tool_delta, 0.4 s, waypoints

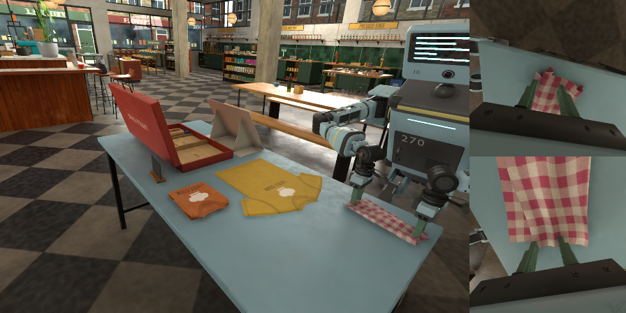R 538 569 870, -1 100 -1, -76 -1 -65, 39. L 675 567 679, 0 100 0, -76 -1 -65, 39. Base. Camera 588, 2 41 91, 100 -4 0

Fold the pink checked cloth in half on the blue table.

R500500502501500501497 L500500501501501500495 B500500500
